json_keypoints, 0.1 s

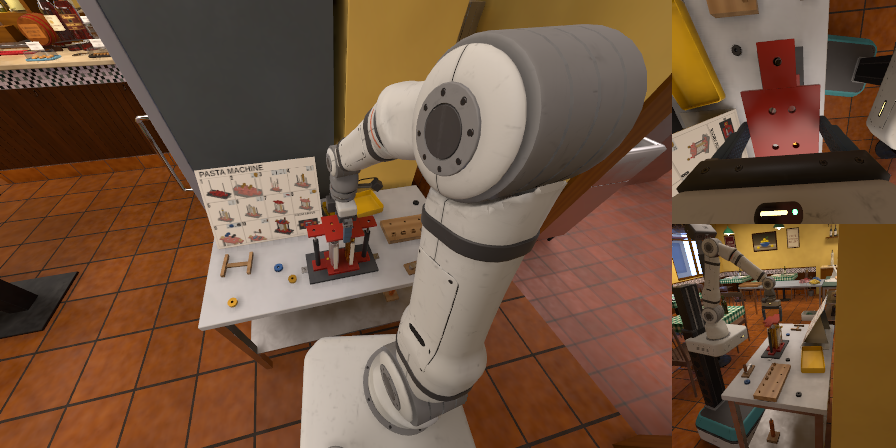R 445 109 216, 0 0 -100, -98 -18 0, 95. Base. Camera 2 147 721, 66 -3 -75, -4 -100 0
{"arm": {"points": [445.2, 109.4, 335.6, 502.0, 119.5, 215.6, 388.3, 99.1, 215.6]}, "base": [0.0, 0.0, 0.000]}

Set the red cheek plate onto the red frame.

{"arm": {"points": [445.5, 109.3, 334.4, 497.5, 118.5, 214.3, 393.4, 99.8, 214.4]}}
